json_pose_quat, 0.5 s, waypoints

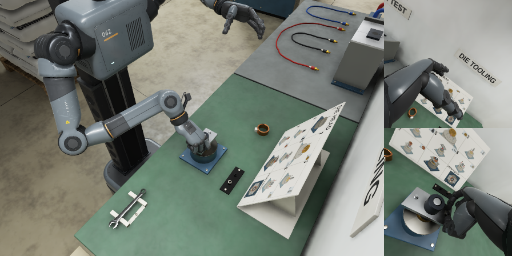R 480 -45 92, 1 0 -100, 100 -5 1, 4, tips 16 32 108, 25 61 108, 6 43 70, -13 40 62. L 467 227 445, 61 -75 -27, -78 -62 -3, 96, tips 17 13 122, 29 -106 123, 6 -107 125, -18 -107 121. Base. Camera 871 -518 918, -43 49 -76, 78 63 -3
{"right": {"position": [0.480, -0.045, 0.092], "rotation": [0.003, 0.725, 0.688, 0.004], "gripper": 0.004, "thumb": [0.016, 0.032, 0.108], "index": [0.025, 0.061, 0.108], "middle": [0.006, 0.043, 0.070], "ring": [-0.013, 0.040, 0.062]}, "left": {"position": [0.467, 0.227, 0.445], "rotation": [0.250, 0.712, -0.355, 0.551], "gripper": 0.096, "thumb": [0.017, 0.013, 0.122], "index": [0.029, -0.106, 0.123], "middle": [0.006, -0.107, 0.125], "ring": [-0.018, -0.107, 0.121]}, "base": [0.000, 0.000, 0.000]}

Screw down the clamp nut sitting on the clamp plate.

{"right": {"position": [0.483, -0.043, 0.092], "rotation": [0.004, 0.550, 0.835, 0.005], "gripper": 0.000, "thumb": [0.020, 0.052, 0.098], "index": [0.024, 0.045, 0.099], "middle": [0.006, 0.043, 0.071]}, "left": {"position": [0.468, 0.229, 0.445], "rotation": [0.251, 0.713, -0.355, 0.551]}}
